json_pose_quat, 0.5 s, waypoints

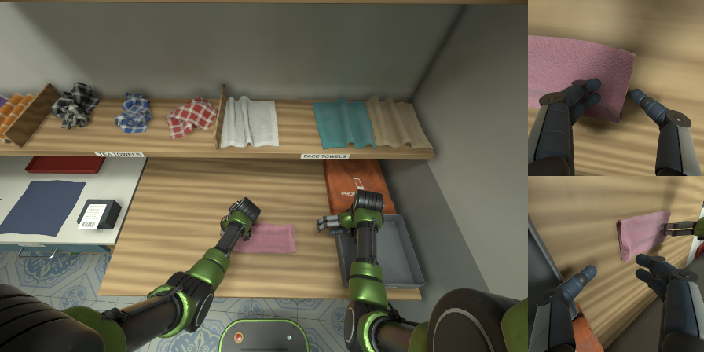R 476 -240 127, 4 61 -79, 6 79 61, 55, tips 0 -36 145, 12 35 147, -12 35 147. L 488 109 27, 0 -9 -100, 0 100 -9, 41, tips 0 30 145, 12 -29 147, -12 -29 147. Base. Head 0 54. Camera 107 -1 1002, 58 0 -82, 0 -100 0
{"right": {"position": [0.476, -0.240, 0.127], "rotation": [0.012, 0.036, 0.947, 0.320], "gripper": 0.055, "thumb": [0.000, -0.036, 0.145], "index": [0.012, 0.035, 0.147], "middle": [-0.012, 0.035, 0.147]}, "left": {"position": [0.488, 0.109, 0.027], "rotation": [0.001, 0.000, -0.999, 0.044], "gripper": 0.041, "thumb": [0.000, 0.030, 0.145], "index": [0.012, -0.029, 0.147], "middle": [-0.012, -0.029, 0.147]}, "base": [0.000, 0.000, 0.000], "head": [-0.001, 0.951]}

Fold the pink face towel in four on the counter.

{"right": {"position": [0.476, -0.241, 0.127], "thumb": [0.000, -0.037, 0.145], "index": [0.012, 0.036, 0.147], "middle": [-0.012, 0.036, 0.147]}, "left": {"position": [0.488, 0.110, 0.020], "rotation": [0.001, -0.001, -0.999, 0.041], "index": [0.012, -0.030, 0.147], "middle": [-0.012, -0.030, 0.147]}, "head": [0.013, 0.951]}
